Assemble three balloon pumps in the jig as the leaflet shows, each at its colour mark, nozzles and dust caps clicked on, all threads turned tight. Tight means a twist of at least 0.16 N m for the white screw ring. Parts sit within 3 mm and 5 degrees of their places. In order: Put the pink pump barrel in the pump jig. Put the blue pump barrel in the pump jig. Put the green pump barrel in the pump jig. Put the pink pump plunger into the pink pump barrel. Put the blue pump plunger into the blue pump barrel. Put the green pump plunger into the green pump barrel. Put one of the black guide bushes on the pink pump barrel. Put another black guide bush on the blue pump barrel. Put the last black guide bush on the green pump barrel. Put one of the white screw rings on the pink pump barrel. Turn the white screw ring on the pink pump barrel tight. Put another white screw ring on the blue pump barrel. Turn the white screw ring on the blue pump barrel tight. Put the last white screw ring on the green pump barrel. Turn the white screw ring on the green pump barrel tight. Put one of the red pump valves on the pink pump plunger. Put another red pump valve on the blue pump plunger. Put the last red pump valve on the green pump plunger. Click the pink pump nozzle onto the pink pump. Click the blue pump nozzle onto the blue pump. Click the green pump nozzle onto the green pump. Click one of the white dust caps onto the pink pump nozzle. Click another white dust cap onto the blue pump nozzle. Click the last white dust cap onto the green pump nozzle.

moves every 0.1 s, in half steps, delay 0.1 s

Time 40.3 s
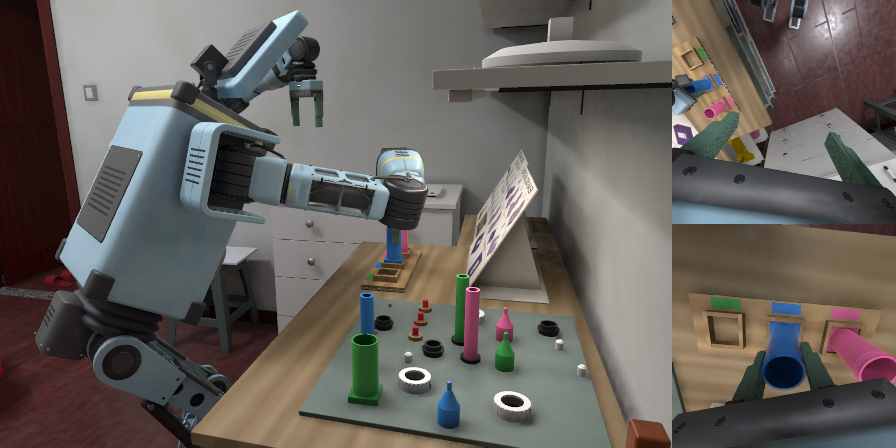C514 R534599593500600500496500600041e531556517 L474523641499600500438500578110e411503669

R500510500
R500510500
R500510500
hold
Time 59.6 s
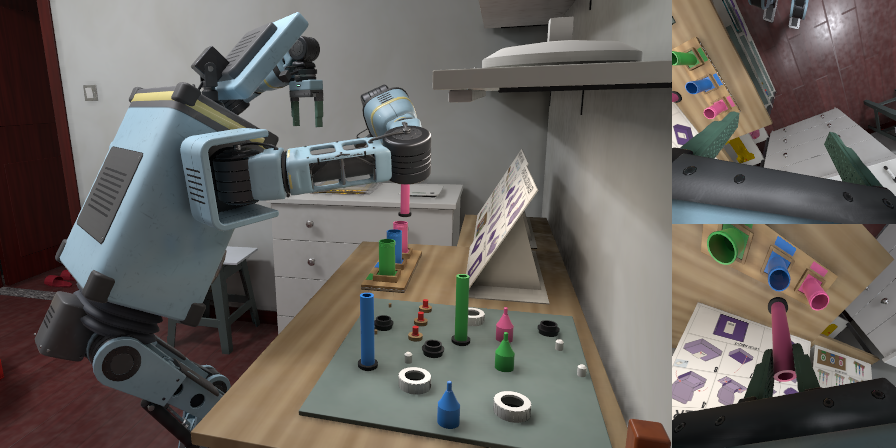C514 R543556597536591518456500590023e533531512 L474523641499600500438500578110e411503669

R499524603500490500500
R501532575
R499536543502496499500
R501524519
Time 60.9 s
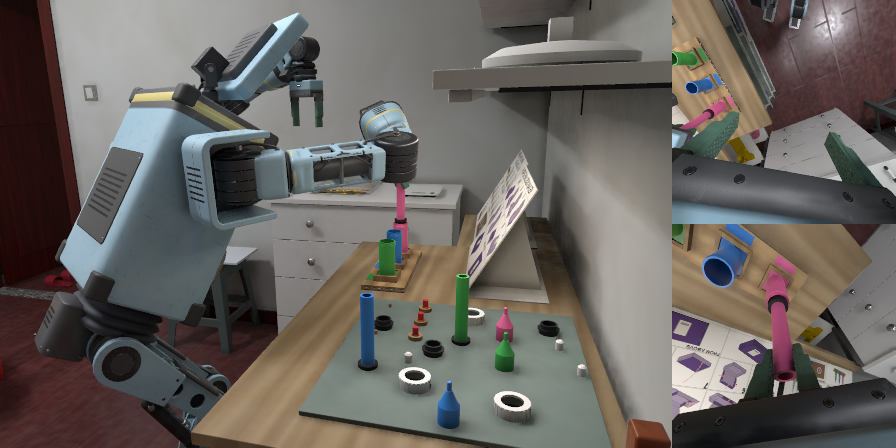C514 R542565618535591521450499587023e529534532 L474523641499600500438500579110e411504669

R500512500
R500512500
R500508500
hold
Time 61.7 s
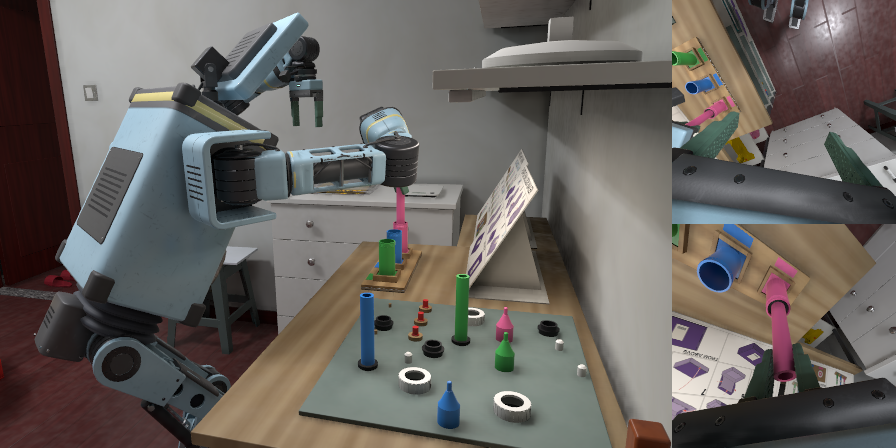C514 R542571618535591521450500587023e529537532 L474523641499600500438500578110e411504669

R500552500e502520493
R500552500
R500550500
R500546500
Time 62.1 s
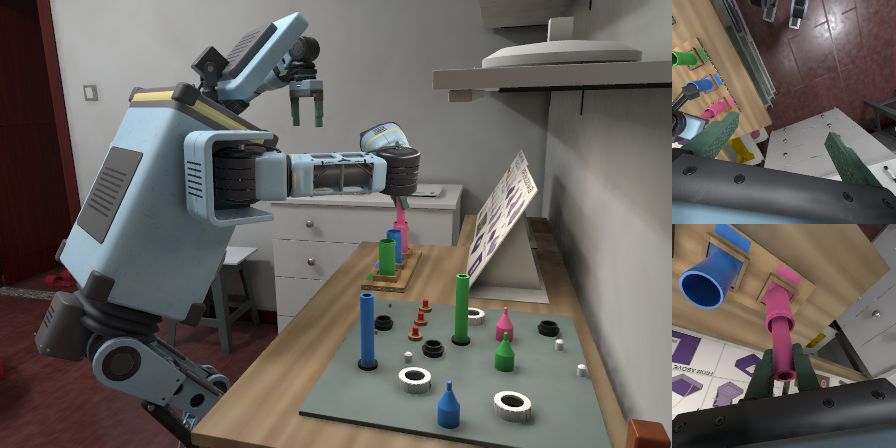C514 R542582618535591521450500587023e530542531 L474523641499600500438500579110e411503669

R500538500
R500522500
hold
hold
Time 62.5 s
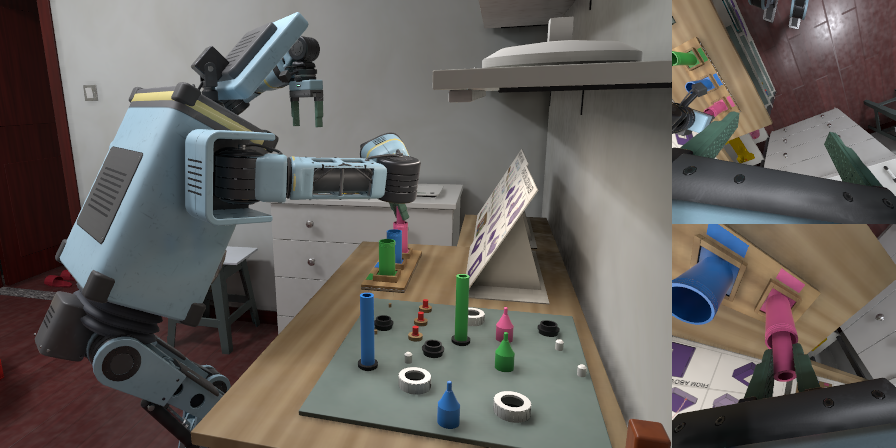C514 R542588618535591521450499587023e530546530 L474523641499600500438500579110e411504669

R500502500
R500502500500500500517
hold
hold
hold
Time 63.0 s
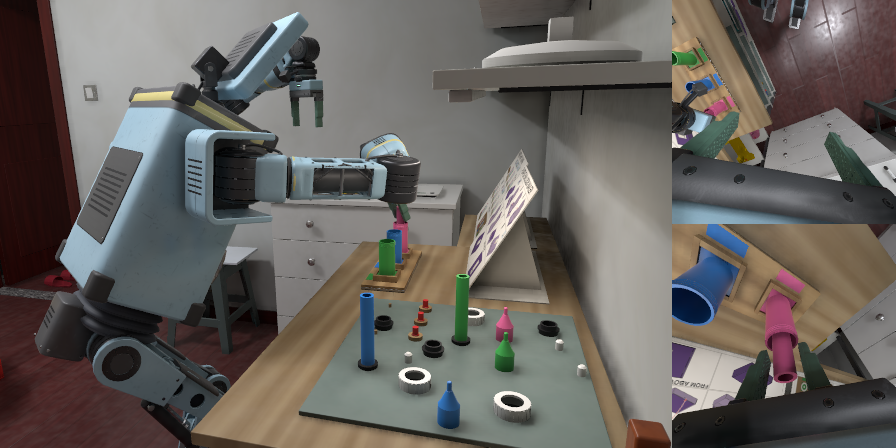C514 R542588618536591521450499587040e530546530 L474523641499600500438500578110e411504669

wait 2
R499472498
R499444492500500500503
R500426472e508460477
R499424447
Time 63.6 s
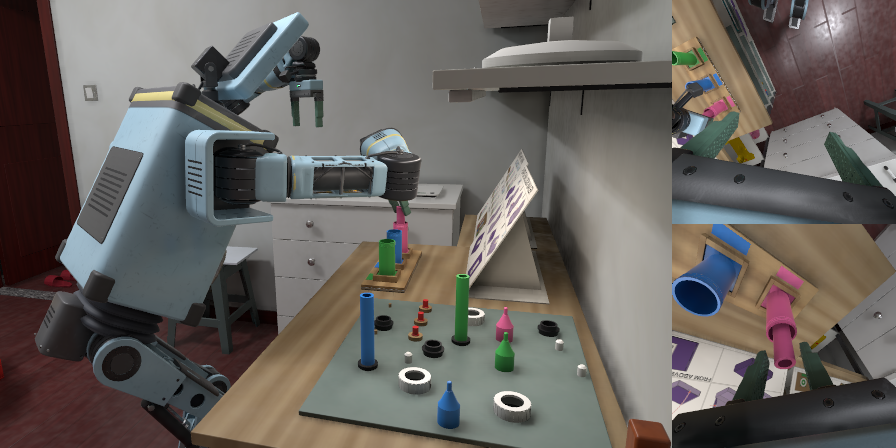C514 R542582617536591521450499587042e530543530 L474523641499600500438500578110e411504669

R497438424499500503500
R495460410
R495478399
R496488394499500503500
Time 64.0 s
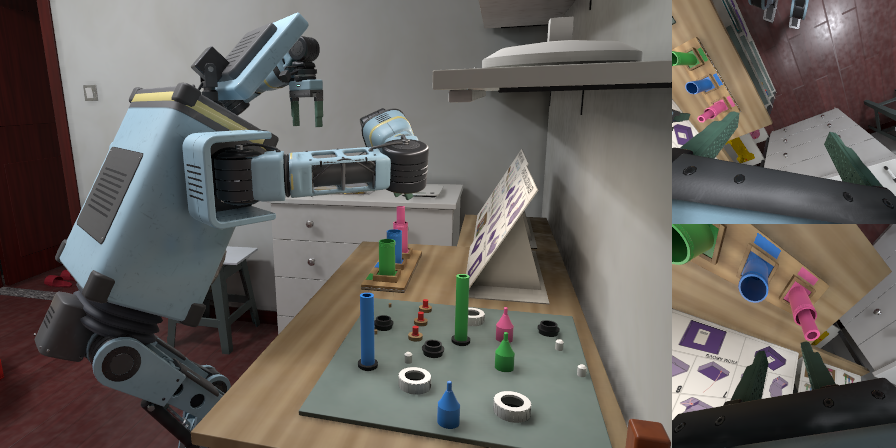C514 R542569602535591521450499587043e533537516 L474523641499600500438500579110e411504669

R496492394497500503500e499498402
R496492394497500503500e492494400
R494494395497500503500e485496401
R492494396498500505500e478498399
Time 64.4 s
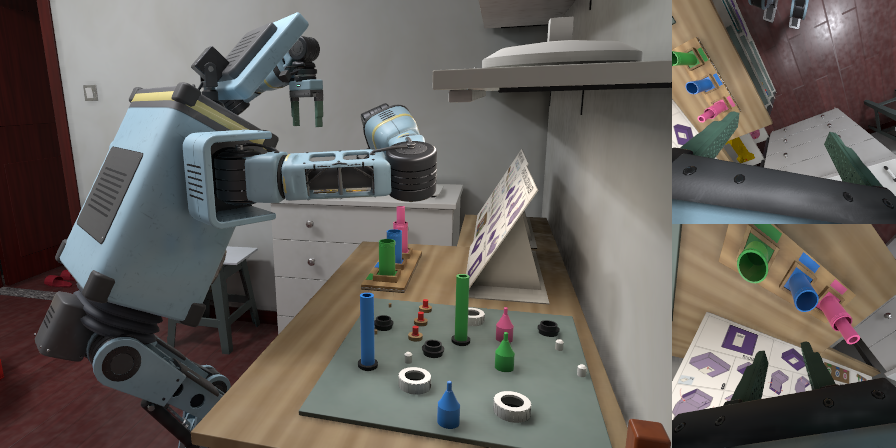C514 R541567580534592520450499587043e533537495 L474523641499600500438500579110e411504669

R492494396498500505500
R491494394496500506500
R491496394496500506500
R490494397497502508500
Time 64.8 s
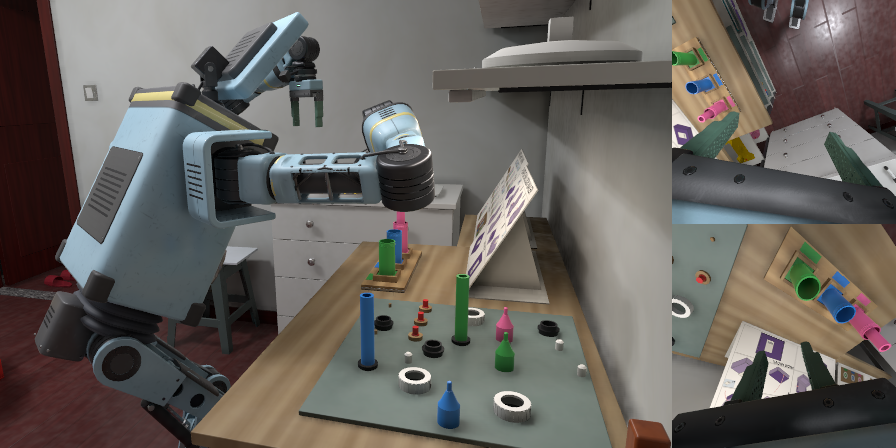C514 R540565557531593519450499587043e528537473 L474523641499600500438500579110e411504669

R488494395495502508500
R485496394495500508500
R485496394497500508500
R483496395495500508500
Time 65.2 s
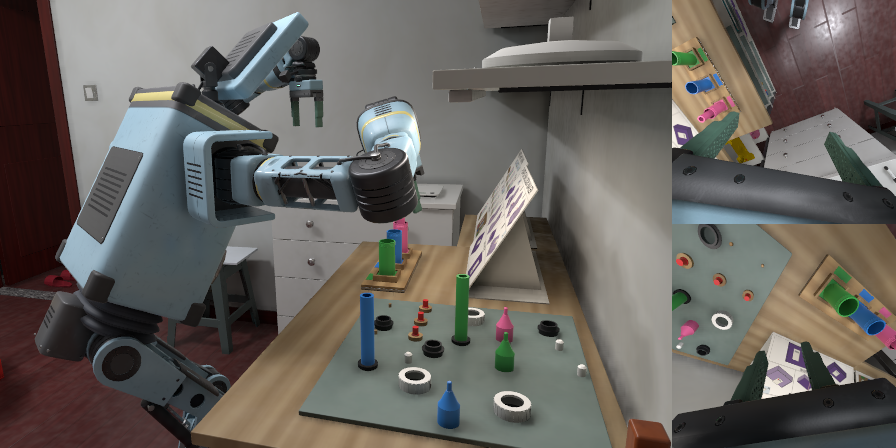C514 R538564534526595516450499587043e515536452 L474523641499600500438500579110e411504669

R478498397495500508500
R476500400495500508500
R472500399493500509500e413504441
R468502399494500511500e412512450
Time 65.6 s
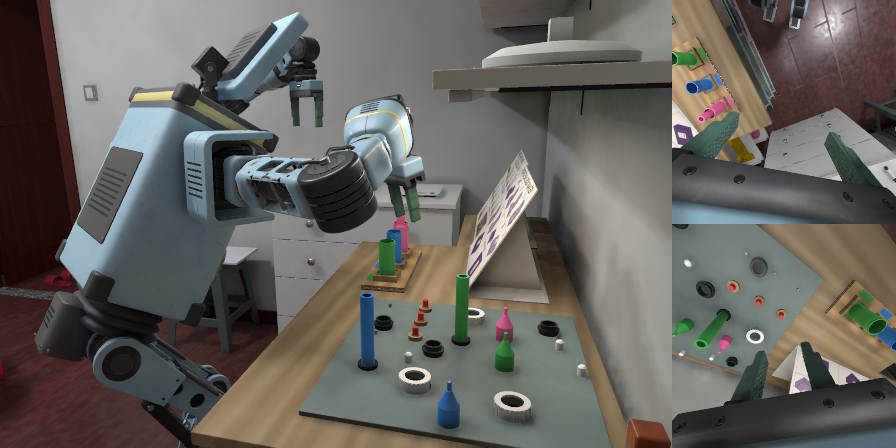C514 R534564511521597513450499587043e497535436 L474523641499600500438500579110e411504669

R464504400494500511500
R460506402494500511500
R456506403494500511500e395488467
R453508405494500511500e388466477
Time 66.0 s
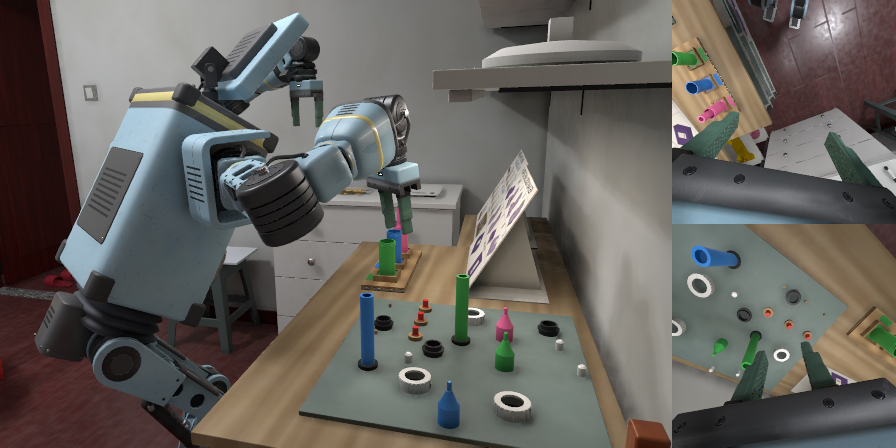C514 R526565490514599509450499587043e477537426 L474523641499600500438500578110e411504669

R451512405492500512500
R450522410492500512500
R456540420494502511500
R463554433495502508500e432514501
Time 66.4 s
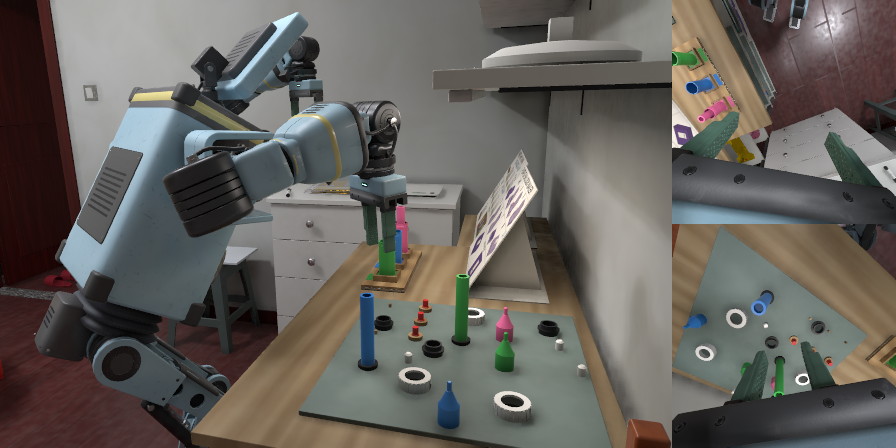C514 R516568469505600503450500587043e454532422 L474523641499600500438500578110e411504669

R475556458496500506500
R488550481
R496530495
hold
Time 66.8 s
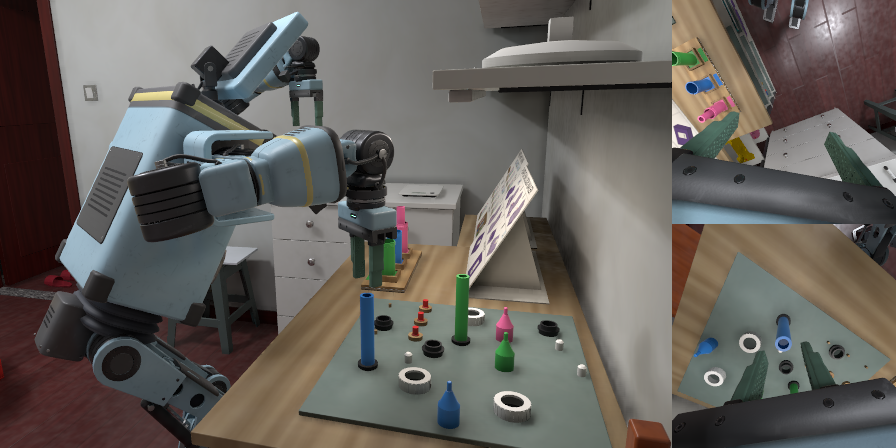C514 R511579459501600501450500587043e443535422 L474523641499600500438500579110e411503669

hold
hold
R503516501
R503534501
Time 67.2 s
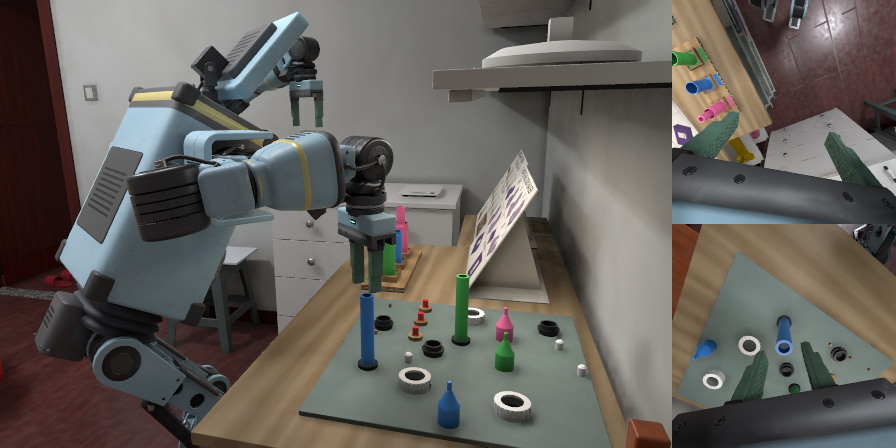C514 R511581459501600500450500587043e443535422 L474523641499600500438500578110e411503669

R500544500e496512500
R500546500e493514498
R500538500e500510500
R500526500
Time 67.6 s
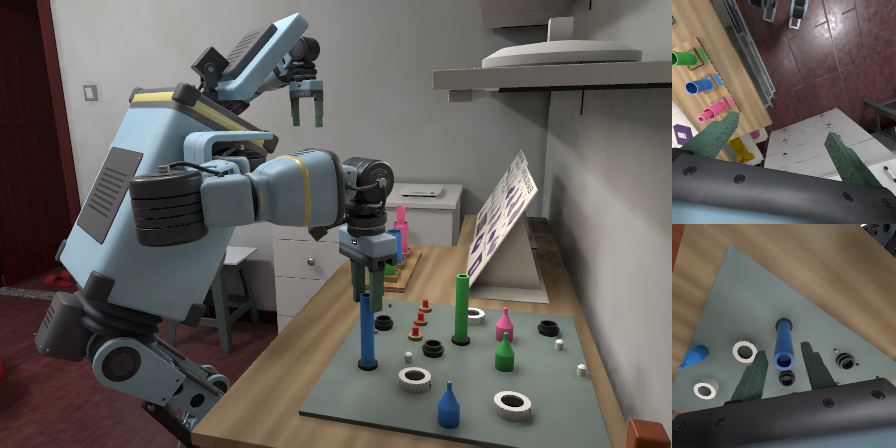C514 R511590459501600500450500587043e443536422 L474523641499600500438500578110e411504669

R500514500
hold
hold
R500500500500500500460
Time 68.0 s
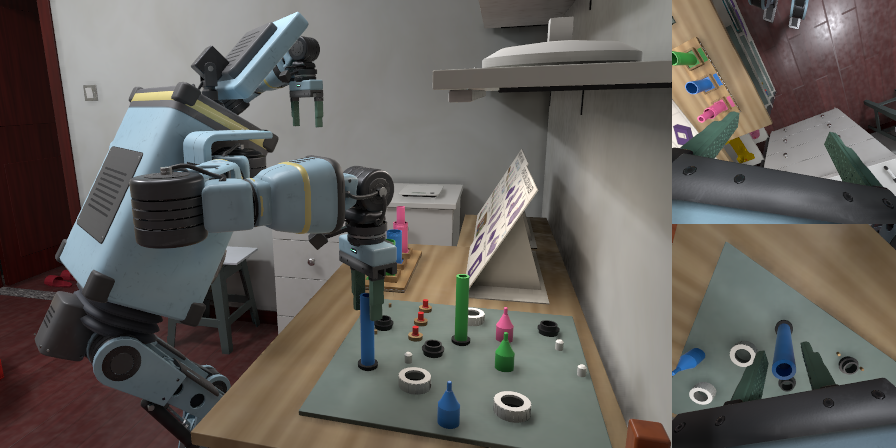C514 R511593459501600500450500587043e443537422 L474523641499600500438500579110e411503669

R500500500500500500460
R500500500500500500460
hold
hold
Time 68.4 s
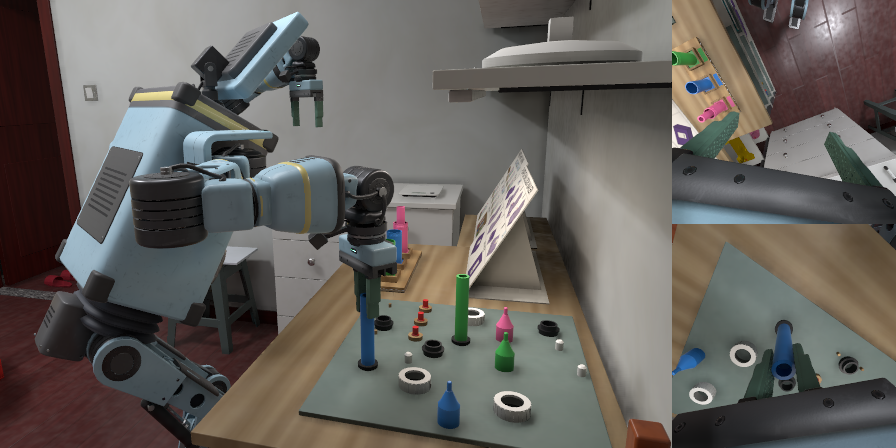C514 R511593459501600500450500587023e443537422 L474523641499600500438500578110e411503669

hold
R501472502
R504442509e508490499
R511426528e533490498
R521424548e561488498
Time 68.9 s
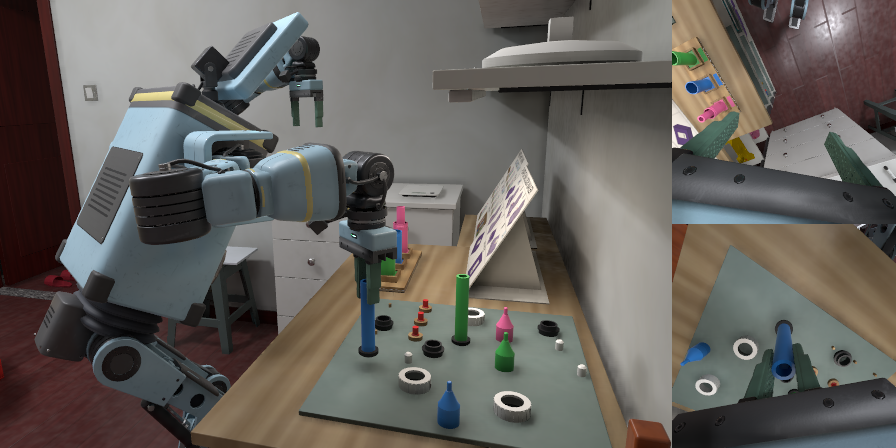C514 R511585460501600500451500587023e443536422 L474523641499600500438500578110e411504669

R531440569e585486499
R536460587e605488507
R537474595e615490516
R535480598e619496525
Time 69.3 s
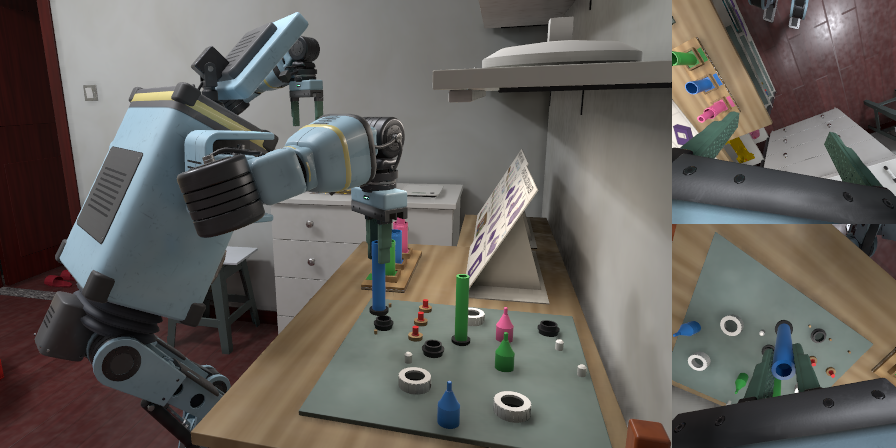C514 R518573476501600500450500587023e461533422 L474524641499600500438500578110e411504669

R532482599e617502532
R528484601e617508543
R524486602
R522486603
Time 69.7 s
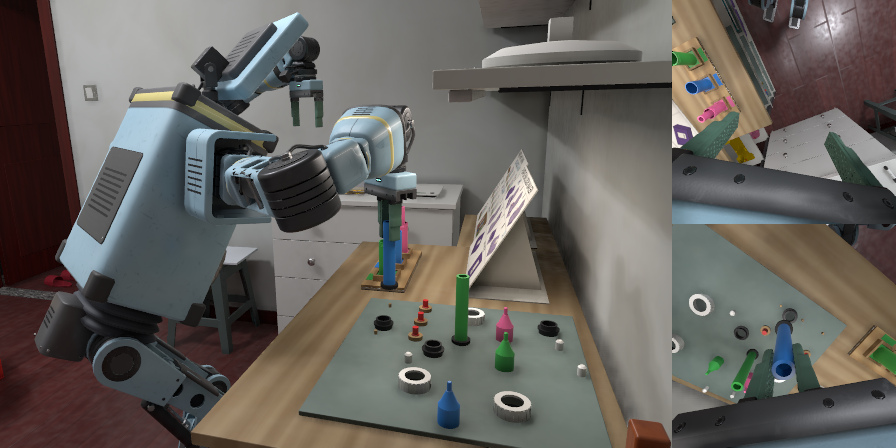C514 R524569498500600500450500587023e487533430 L474523641499600500438499578110e411504669

R521488604
R519488604
R516490603
R514490604
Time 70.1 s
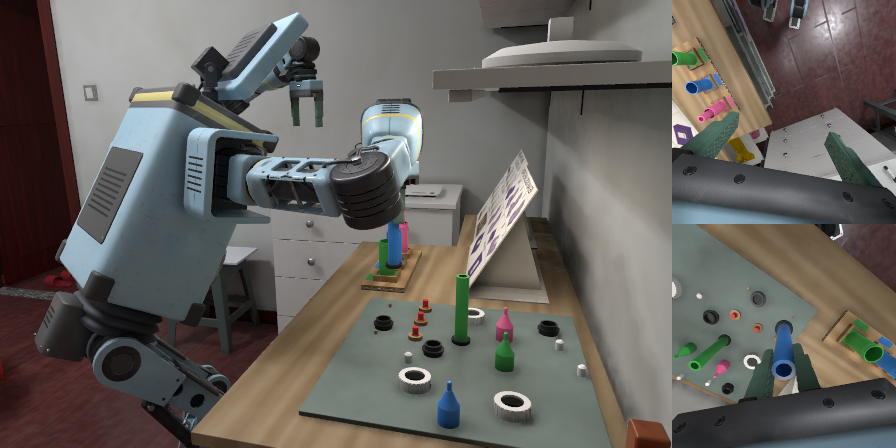C514 R528566521500600500450500587023e510537447 L474523641499600500438500578110e411504669

R514490604e570508599
R512490605e558490600
R512490605e546476592
R512492603e535460591
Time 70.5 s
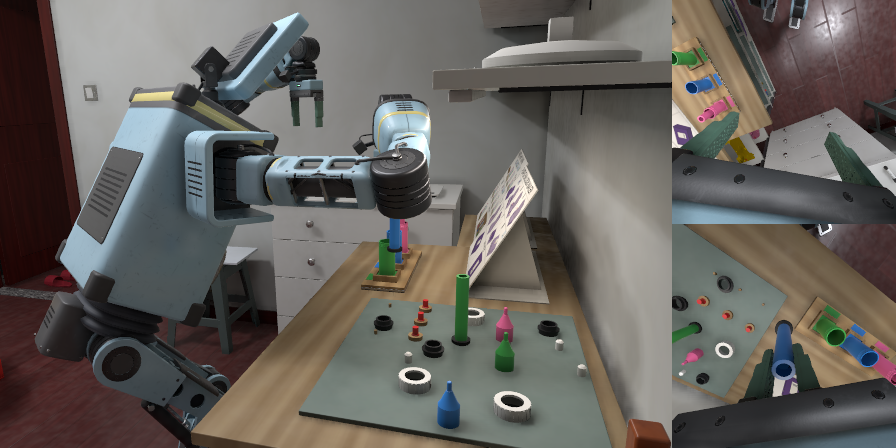C514 R530564544500600500450500587023e526538469 L474523641499600500438500578110e411504669

R510492603e527458588
R511492605e522460590
R511494605e515470595 Le498498501
R512494605e510482599
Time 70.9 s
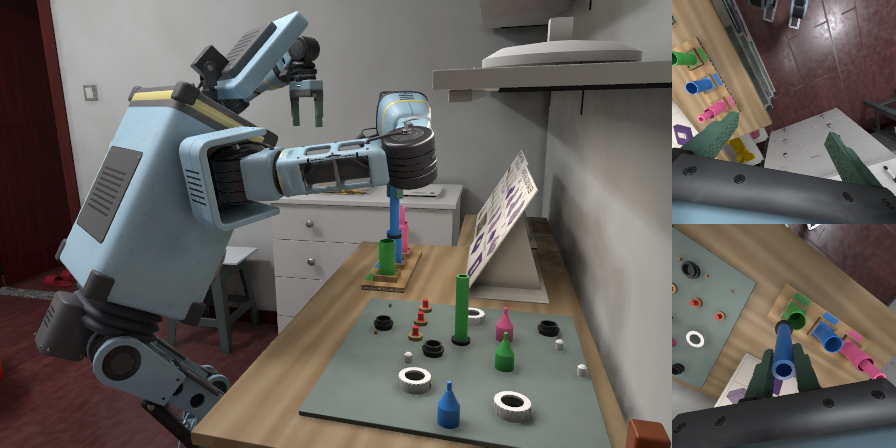C514 R532562566500600500450500587023e532530489 L474523641499600500438499579110e411503669

R512496603e505488601
R510500599e498492591
R507508579
R505514552
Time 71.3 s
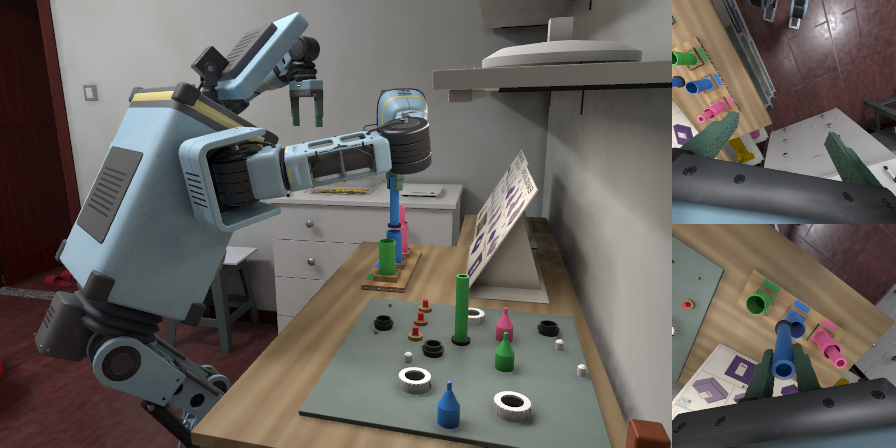C514 R533562588500600500450500587023e533526511 L474523641499600500438500578110e411503669

R503510525
hold
R500500500
hold
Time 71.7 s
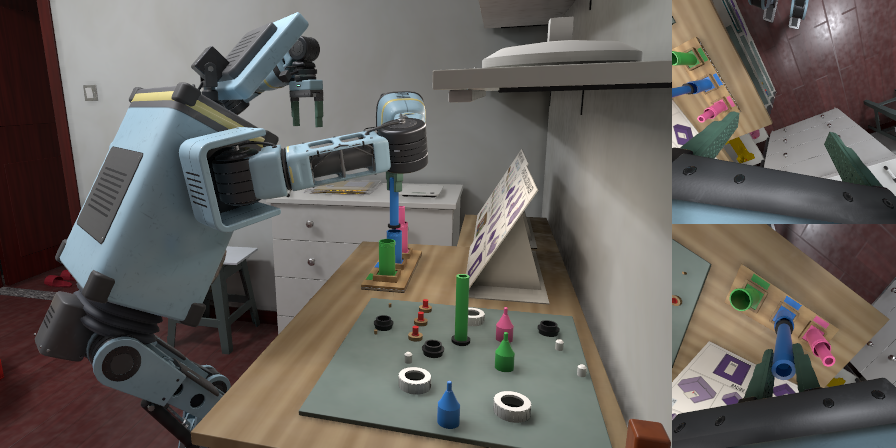C514 R534563593500600501450500587023e532527518 L474523641499600500438500579110e411503669

R500502500
R500506500
R500508500
R500510500
R500510500
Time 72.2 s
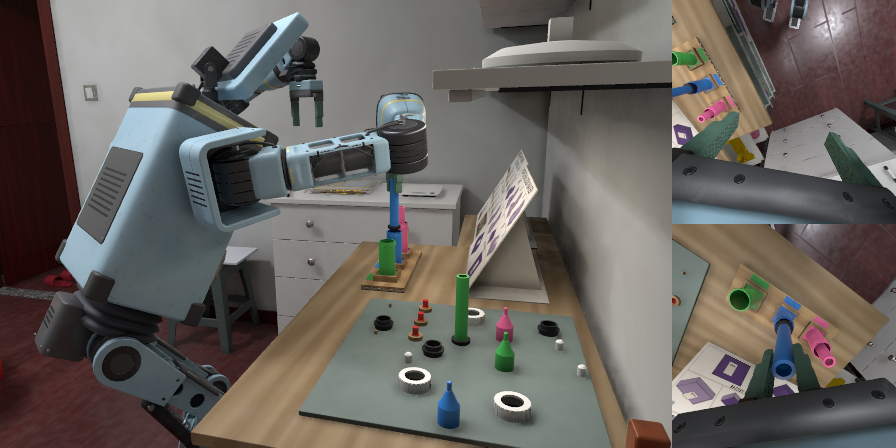C514 R534564593500600501450499587023e532527517 L474523641499600500438500579110e411503669

R500510500
R500510500
R500510500
R500510500
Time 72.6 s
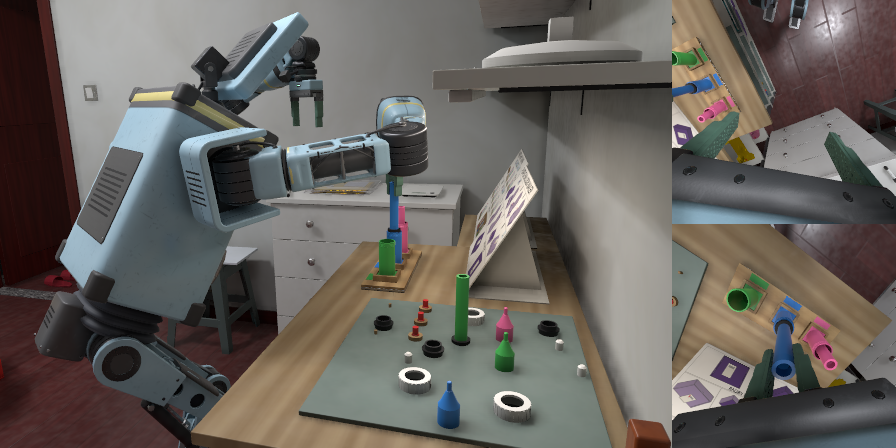C514 R534567593500600501450499587023e532529517 L474523641499600500438500578110e411503669

hold
R500502500
hold
hold
R500518500
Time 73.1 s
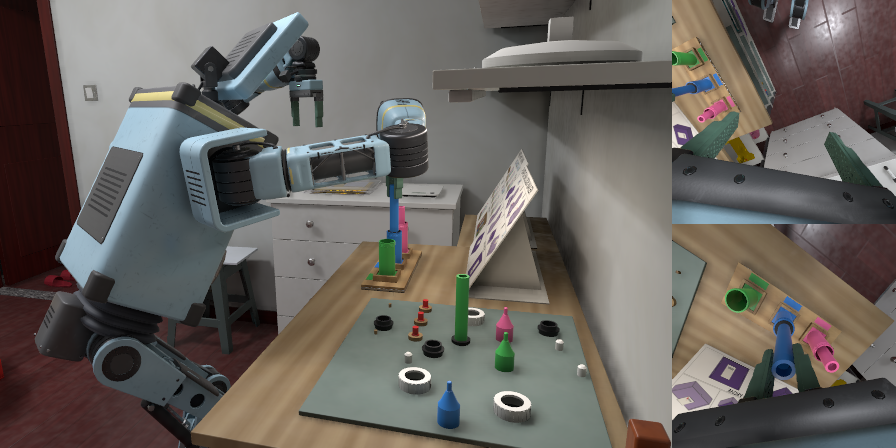C514 R534568593500600501450500587023e532529517 L474523641499600500438500578110e411503669

R500538500
R500550500
R500552500
R500552500e502516493
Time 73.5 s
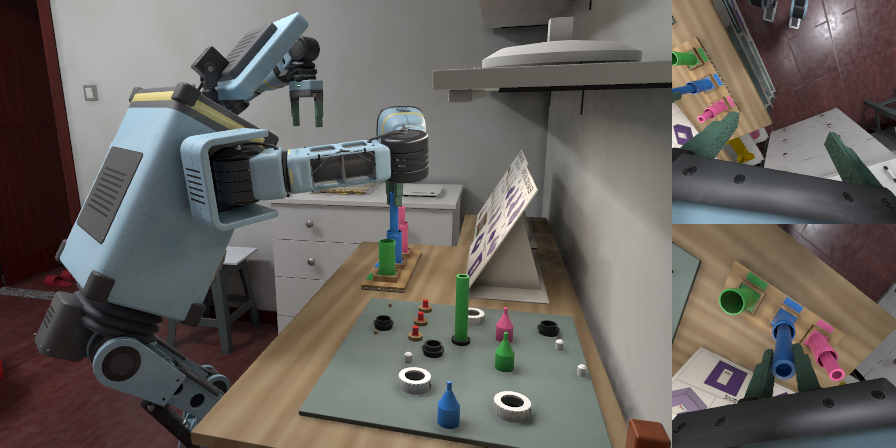C514 R534575593500600501450500587023e533533517 L474523641499600500438500578110e411503669

R500552500
R500544500
R500538500
R500520500
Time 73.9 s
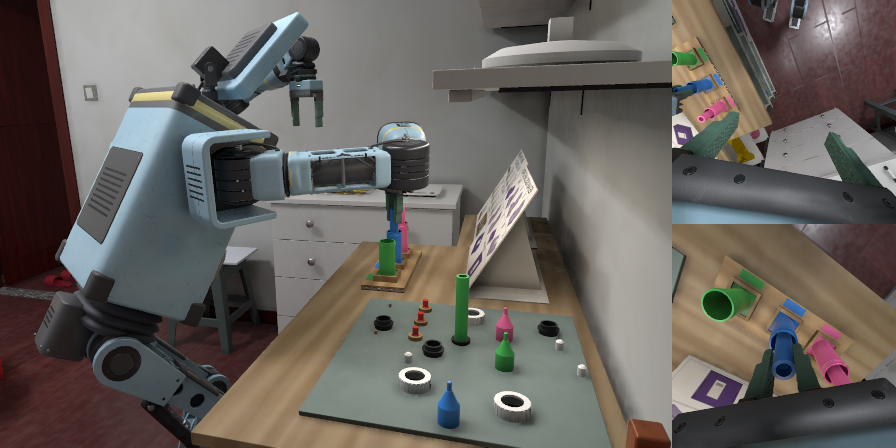C514 R534586593500600501450500587023e533537516 L474523641499600500438500579110e411503669

hold
hold
R500502500
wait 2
R500502500500500500517
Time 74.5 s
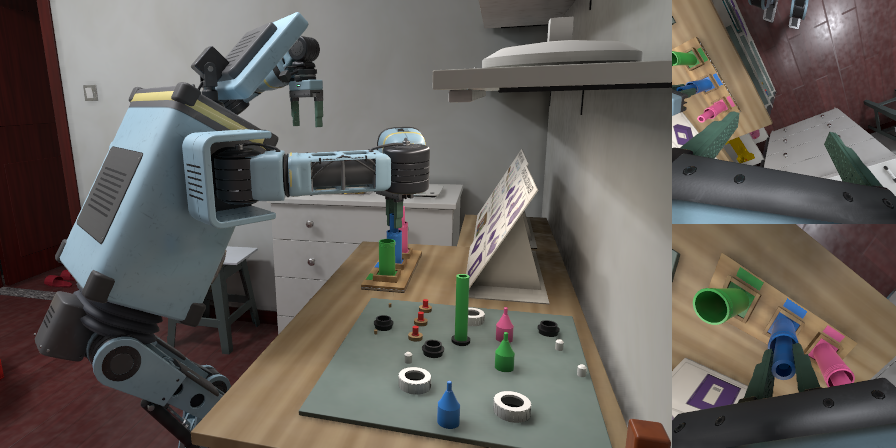C514 R534588593500600501450499587023e533538516 L474523641499600500438500578110e411503669

hold
R500500500
hold
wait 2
R501472497
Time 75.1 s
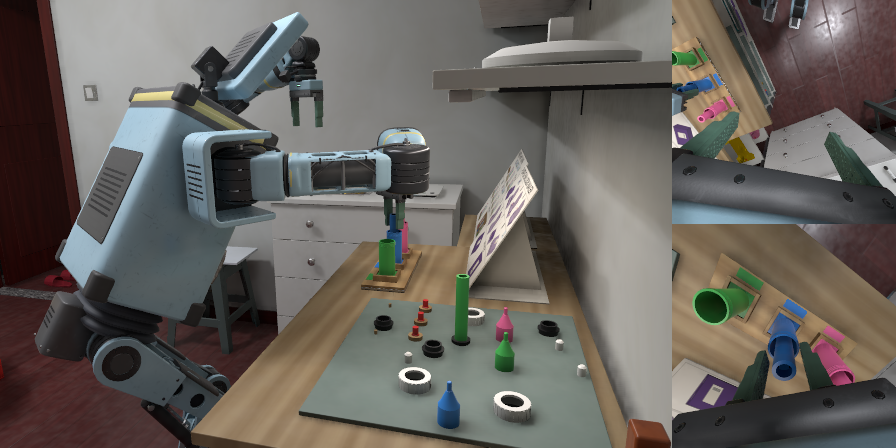C514 R534588593500600501450499587040e533539516 L474523641499600500438500578110e411503669

R503442490501500497503
R505432468504500494500
R510440443505500490500
R515462417506500487500
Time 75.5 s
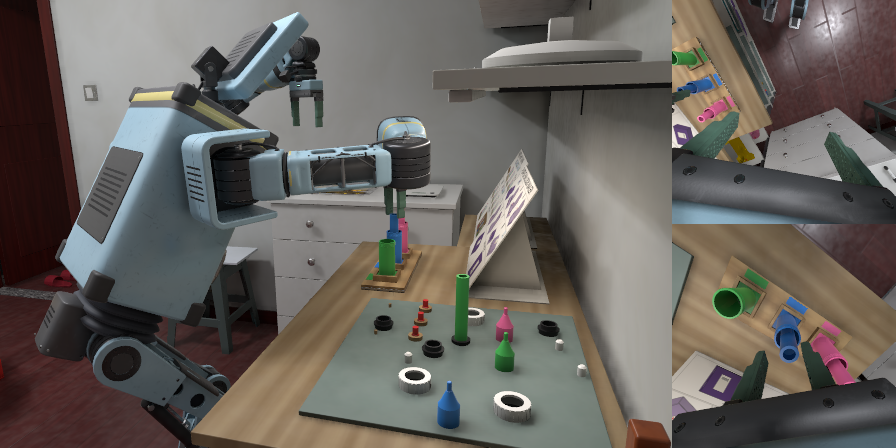C514 R534579590502600502450499587043e533535512 L474523641499600500438500578110e411503669

R516482404508500486500e494494389
R518494397509500484500e484498382
R517498395509500484500e475506379
R517500395508500486500e466508383
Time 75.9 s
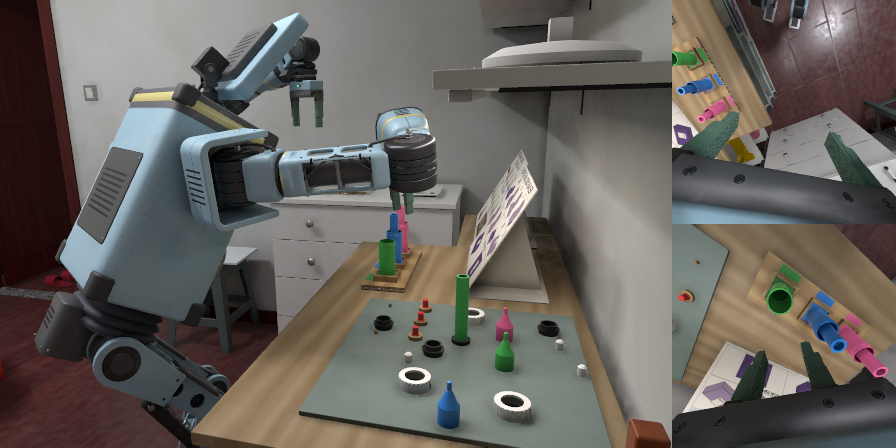C514 R538573570513599508450500587043e532533490 L474523641499600500438500579110e411503669

R517502395506500489500
R518500397506500489500
R515500395505500490500
R515500395505500490500
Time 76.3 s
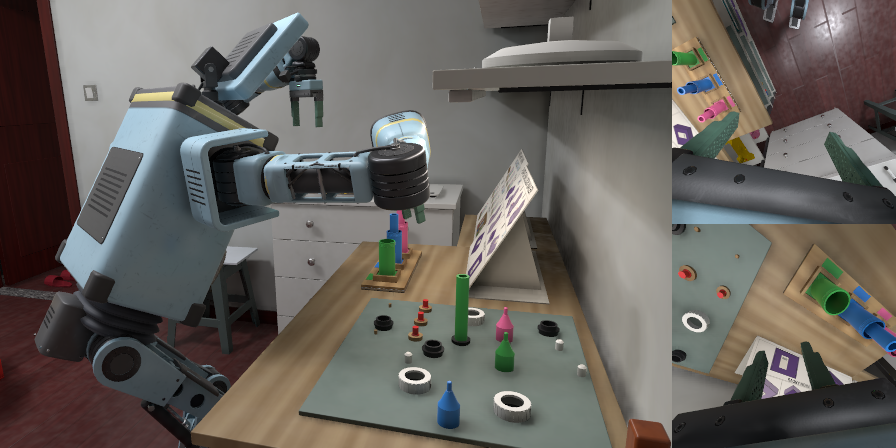C514 R543573547523596514450499587043e523535464 L474523641499600500438500578110e411503669

R515500395505500490500
R517500395503500492500
R517500395504502494500
R515502395504502494500
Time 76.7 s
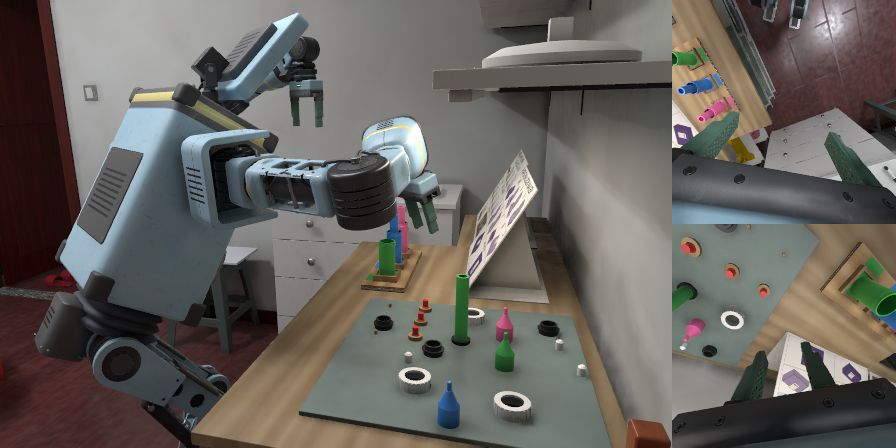C514 R547573525530594518450500587043e507537443 L474523641499600500438500579110e411503669

R515502394502500495500e411512442
R515500394500500496500e416518453
R515502395500500496500
R514506396501500497500
